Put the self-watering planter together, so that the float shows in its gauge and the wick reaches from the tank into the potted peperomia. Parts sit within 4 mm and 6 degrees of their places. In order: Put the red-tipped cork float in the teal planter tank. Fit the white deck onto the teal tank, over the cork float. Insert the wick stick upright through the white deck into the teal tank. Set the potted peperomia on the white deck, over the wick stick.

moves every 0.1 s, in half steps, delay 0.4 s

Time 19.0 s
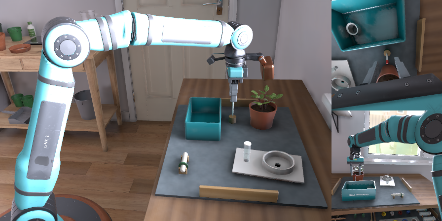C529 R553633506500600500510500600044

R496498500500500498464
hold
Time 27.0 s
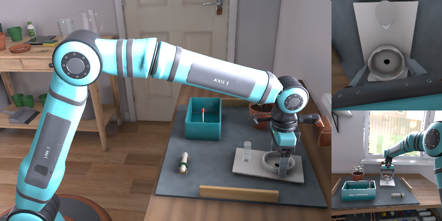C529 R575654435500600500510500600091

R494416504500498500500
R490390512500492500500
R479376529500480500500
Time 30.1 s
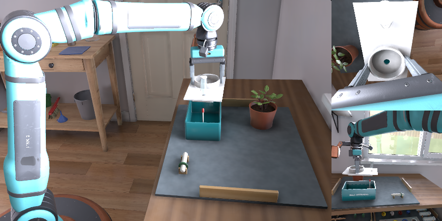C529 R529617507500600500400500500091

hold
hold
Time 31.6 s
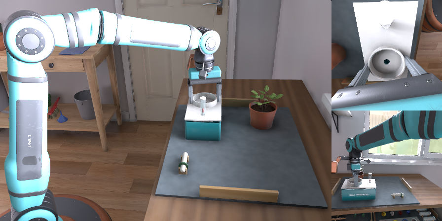C529 R527636508500600500400500495091

hold
hold
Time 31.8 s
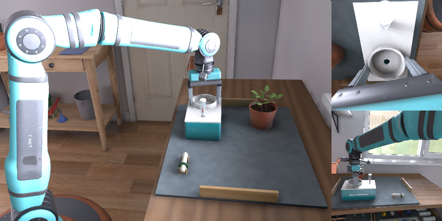C529 R527638509500600500400500495091

hold
R498486498
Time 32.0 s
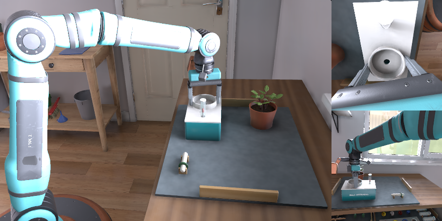C529 R527638509500600500400500495091

R498464498
R494438488502500500496
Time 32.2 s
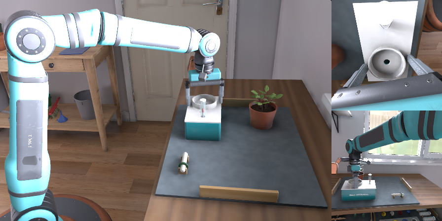C529 R527638508500600500400500496110

R487412471508502500500
R476408441518504499493
R464416409526508501500
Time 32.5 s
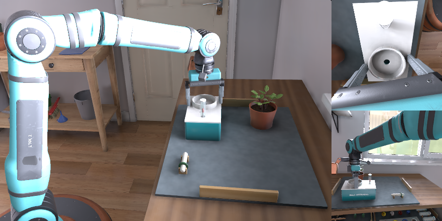C529 R527638508500600500400500496110

R455440384534510501491
R453462370538510500500
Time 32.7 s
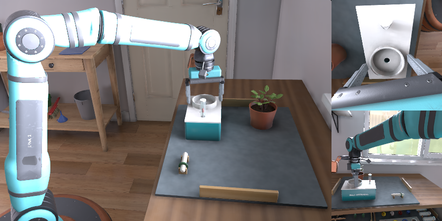C529 R527634508500600500400500496106

R451482366540510498492
R450496364540512498500
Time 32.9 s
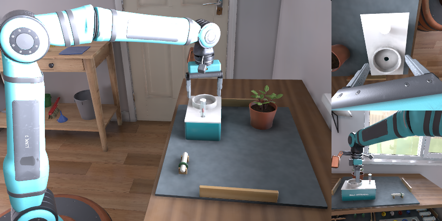C529 R526627505500600504400500497099

R450508364538512498492
R452516364538512498500
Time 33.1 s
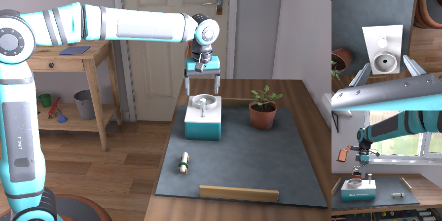C529 R523621496500599512400500500090

R453526366538510496493
R453534368538510496500
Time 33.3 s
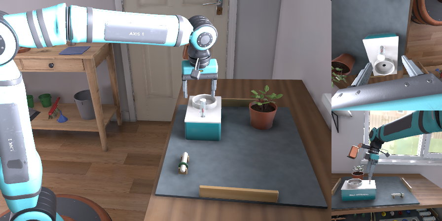C529 R519619486501597523400500502082

R455546372536510497489
R457558378534510497500
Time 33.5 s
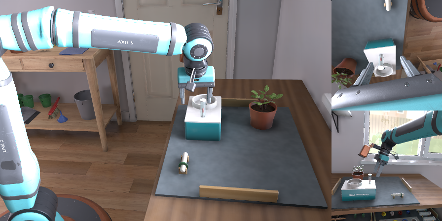C529 R516619475502594534400500506074

R461576389530510497500
R468590407524508497500
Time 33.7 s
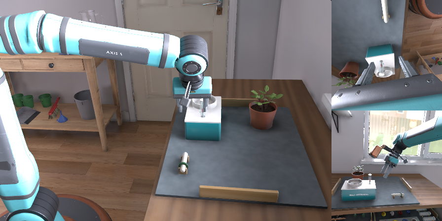C529 R512621464504590544400500509067

R475594435516506497500
R486586463
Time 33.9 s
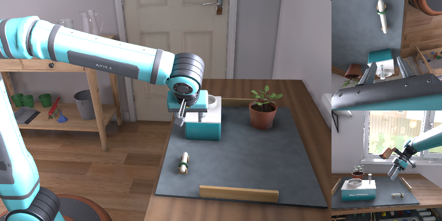C529 R508624454506584554401500511056

R491564484
R496536494500500500500
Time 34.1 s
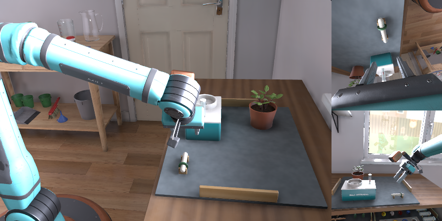C529 R505630444509579561401500514056

R498514498
hold
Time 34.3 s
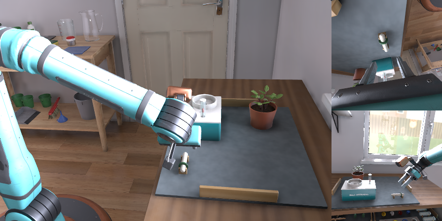C529 R503637438511575566401500516056

hold
hold
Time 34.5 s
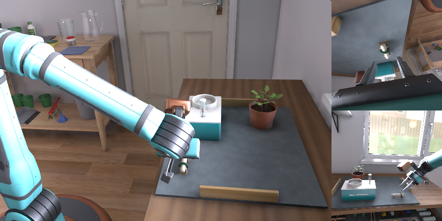C529 R503644436511574567401500517056

hold
hold
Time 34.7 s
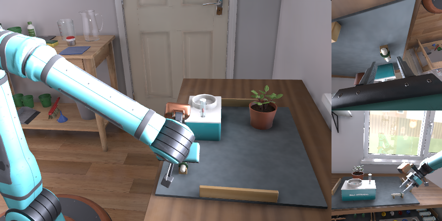C529 R503646436511574567401500517056

R500498502
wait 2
R498498502
hold
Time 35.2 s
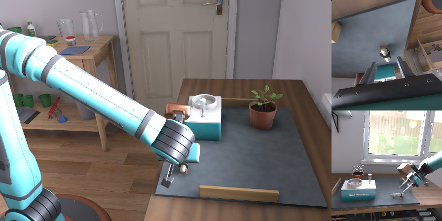C529 R503646435511574566401500517056

hold
R498512502504500500500
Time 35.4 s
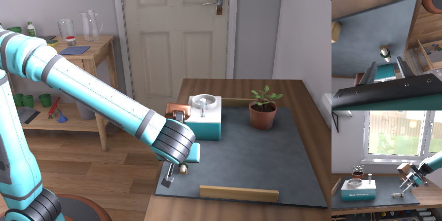C529 R503646436511574566401500516056

R498526502506500500500
R500540500
R500544500
R500538500
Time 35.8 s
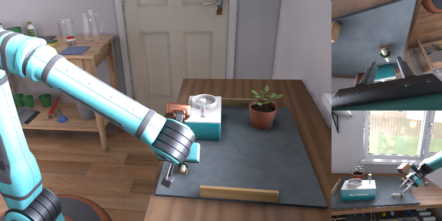C529 R503646436511574566401500516056

R498530500
R496518500
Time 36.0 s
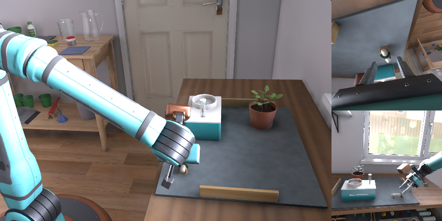C529 R503647436511573568401500517056

hold
hold
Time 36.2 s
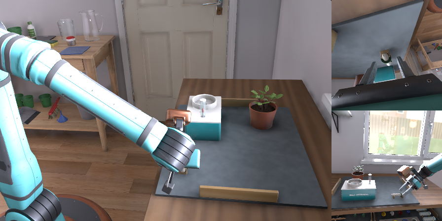C529 R503651436511572568401500517056

R500498500500500500468
hold
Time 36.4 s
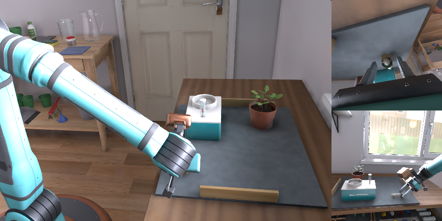C529 R503654436511572568401499516056

hold
hold
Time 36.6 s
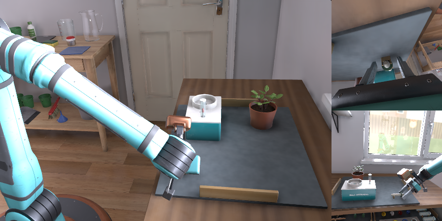C529 R503655436511572568401499516056

R498494502
R498478502
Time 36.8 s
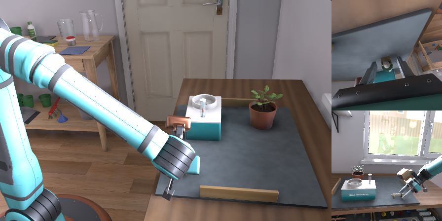C529 R503655436511572568401499517048

R498456502498500500500
R500426512492494500500
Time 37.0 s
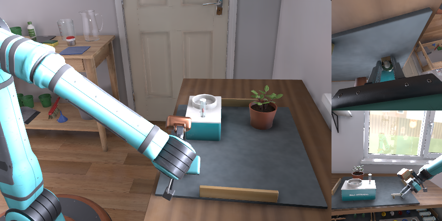C529 R503655436511572569401499516029

R503408526484488501500
R508406544474480501500
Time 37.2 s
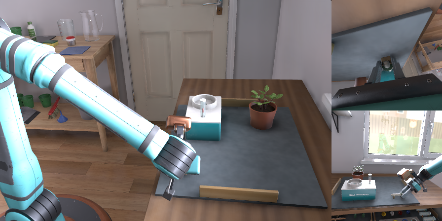C529 R503655436511572569401499516029

R510414556466476503500
R515428563462472502500
